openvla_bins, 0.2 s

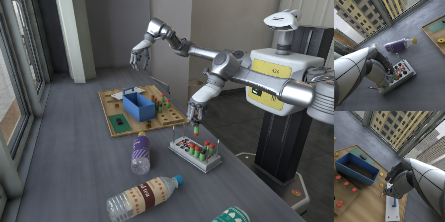R -139 -234 1215, 0 90 43, -88 21 -43, 22, tips 15 31 134, 26 69 135, 7 69 135, -11 43 72. L 115 40 844, 0 90 43, 79 -26 56, 10, tips 16 -37 134, 26 -62 135, 7 -65 135, -11 -47 60. Base. Camera 521, 0 -90 -43

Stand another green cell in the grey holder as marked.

128 128 128 128 128 128 53 128 128 128 128 128 128 128 128 128 128 128 128 136 144 108 129 124 124 0 128 128 128 128 128 128 128 128 128 128 128 128 128 128 128
